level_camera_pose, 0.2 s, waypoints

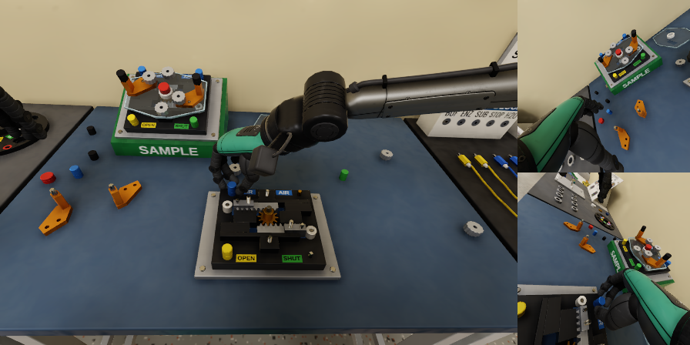R -26 329 315, -7 100 3, -85 -8 53, 11, tips 17 33 124, 23 66 126, 5 51 121, -10 43 57, -22 41 52. L -306 226 249, 0 100 0, 10 0 -100, 96, tips 15 12 123, 21 -106 124, 4 -106 125, -13 -107 122, -28 -104 102. Base. Head -16 32. Camera 380, 4 68 73, 100 -5 0
R493582329493600503415492553011t500500500i500500500m500500500r500500500l500500500 L423557312500600500510500400096t500500500i500500500m500500500r500500500l500500500 B500500500 E500500

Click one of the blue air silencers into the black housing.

R493582328493600502415493552024t498495501i500500499m502520505r500500503l500500503 E499500
